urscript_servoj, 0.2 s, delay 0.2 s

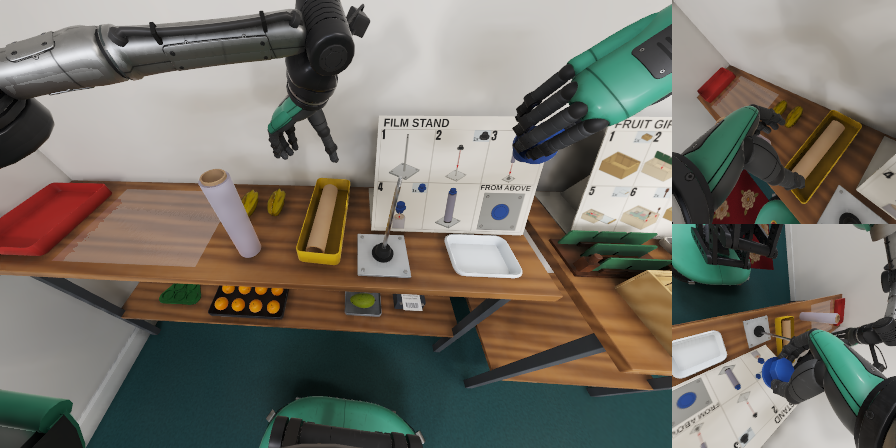R joints 149 70 -116 109 127 -78 -95, 480 -243 350, 59 -3 -81, -44 82 -35, 33, tips 15 24 124, 21 72 126, 5 73 125, -12 65 122, -28 67 110. L joints 116 31 -95 99 73 -103 132, 564 104 266, 16 -19 -97, -45 -89 10, 88, tips 15 5 124, 21 -98 125, 4 -98 125, -13 -98 122, -28 -97 106. Torso joints 223. Base. Head 6 39. Camera 166 9 501, 66 8 -75, 11 -99 -2
servoj([2.5978, 1.2241, -2.0197, 1.9015, 2.2128, -1.3581, -1.6561]) # right
rq_move(166) # right
set_thumb([0.015, 0.024, 0.124]) # right
set_index([0.021, 0.072, 0.126]) # right
set_middle([0.005, 0.073, 0.125]) # right
set_ring([-0.012, 0.065, 0.122]) # right
set_little([-0.028, 0.067, 0.110]) # right
servoj([2.0253, 0.5441, -1.6513, 1.7347, 1.2687, -1.8044, 2.2993]) # left
rq_move(20) # left
set_thumb([0.015, 0.005, 0.124]) # left
set_index([0.021, -0.098, 0.125]) # left
set_middle([0.004, -0.098, 0.125]) # left
set_ring([-0.013, -0.098, 0.122]) # left
set_little([-0.028, -0.097, 0.106]) # left
set_torso([0.223])
set_base([0.000, 0.000, 0.0000])
set_head([0.1070, 0.6791])

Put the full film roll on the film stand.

servoj([2.5981, 1.2237, -2.0198, 1.9018, 2.2119, -1.3581, -1.6552]) # right
rq_move(206) # right
set_thumb([0.019, 0.055, 0.114]) # right
set_index([0.020, 0.052, 0.120]) # right
set_middle([0.005, 0.061, 0.122]) # right
servoj([2.0403, 0.9824, -1.5722, 2.0889, 1.2038, -1.6017, 2.0561]) # left
rq_move(21) # left
set_middle([0.004, -0.099, 0.125]) # left
set_ring([-0.013, -0.099, 0.122]) # left
set_little([-0.028, -0.099, 0.106]) # left
set_base([0.000, 0.000, 0.0001])
